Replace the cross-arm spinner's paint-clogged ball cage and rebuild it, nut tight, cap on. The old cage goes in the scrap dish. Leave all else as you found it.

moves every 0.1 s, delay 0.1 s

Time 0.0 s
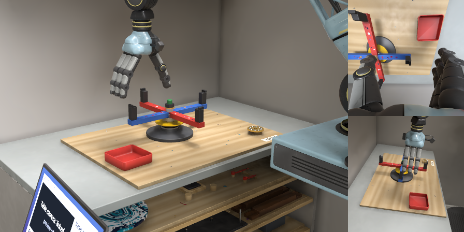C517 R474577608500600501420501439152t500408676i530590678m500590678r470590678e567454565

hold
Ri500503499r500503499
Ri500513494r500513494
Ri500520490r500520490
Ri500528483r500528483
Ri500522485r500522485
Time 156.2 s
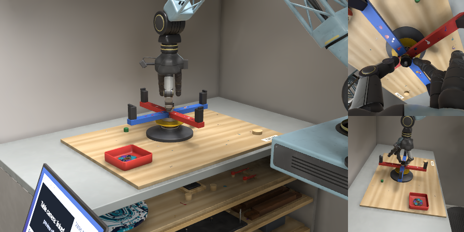C517 R494599640500600500492500600036t500470675i530618663m500529678r470617663e554464567

R500500500500448500500i500505496r500505496
R500501500500448500500
R500500500500448500500r500501499e512499513
R501499500500448501500
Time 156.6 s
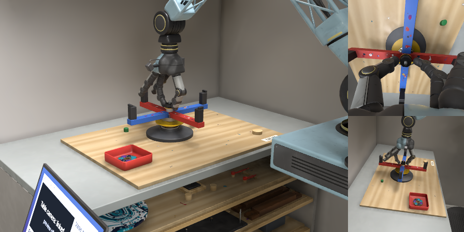C517 R494600640500600500427500569036t500470675i530625657m500529678r470625657e560462573

R501499500500448501500
R501500501500448500500
R500500501500448500500
R500500500500451500500t500501500m500498500r500502498
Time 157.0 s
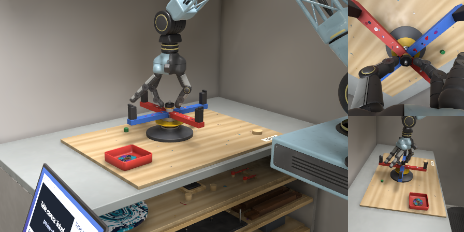C517 R495599640500600500400500503036t500470675i530625657m500529678r470623659e565462579

R501500500500464501500t500504500m500495500
R501500500500478500500
R500500500500490500500t500504500m500495500
Rt500504500m500499500
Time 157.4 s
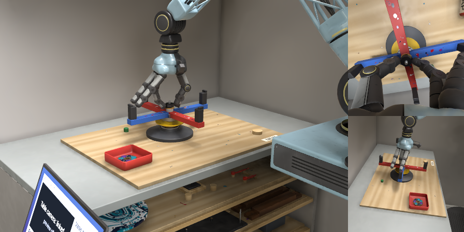C517 R495599640500600500409500459029t500473675i530625657m500526678r470622659e569462584

Rt500501500m500497499
Rt500505499i500497502m500490497r500499500
Rt500509497i500493506m500483494r500496504
Rt500510496i500493506m500483494r500493506
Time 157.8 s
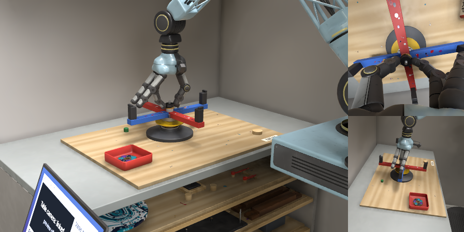C517 R494599640500600500409500458027t500474676i530622659m500524678r470620661e570462584

Rt500512496i500492506m500483494r500493505
R500500500500511500500t500520492i500492506m500470487r500495504
R500500500500528500500t500531486i500492506m500455475r500496503
R499500500500541500500t500532485i500492505m500453473r500495504
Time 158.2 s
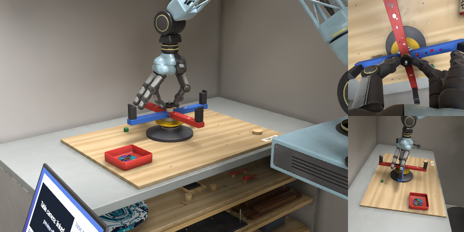C517 R494600640500600500406500466024t500475675i530613666m500522677r470613667e569462584

R500499500500545500500i500492505r500496502
R500499500500545500500i500494504r500497502
R499499500500545500500i500493504
R499499500500545499500
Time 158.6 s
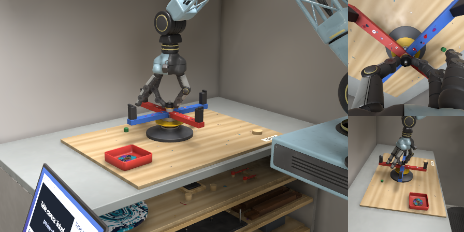C517 R495600640500600500404500527023t500476675i530605672m500522677r470605672e565462579

R499499500500545499500i500497501e484501484
R499499500500545500500i500498501
R499499500500545500500i500497501
R499499500500545500500
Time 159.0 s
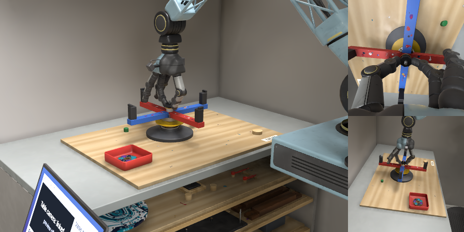C517 R495600640500600500438500579023t500475675i530600674m500522677r470606672e559462573

R499500500500545500500
R499499500500545500500i500497501m500454474
R499500500499545500500
R499500500499537500500
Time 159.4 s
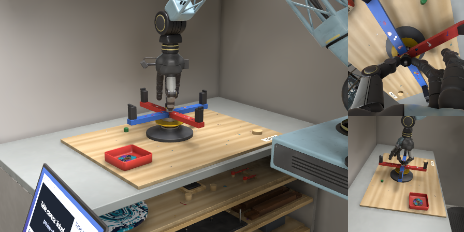C517 R495600640500600500496500600023t500475675i530596676m500522677r470606672e555463568

R499499500500525500500
R499499500500516500500
R498499500500512500500
R499499500500512500500
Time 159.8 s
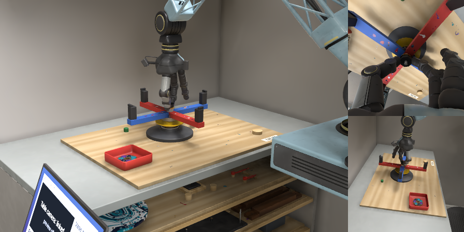C517 R495600640500600500531500595023t500476675i530595676m500522677r470606672e552464565

R499499500500512500500
R498499500499512500500
R498499500499512500500
R499499500500512500500
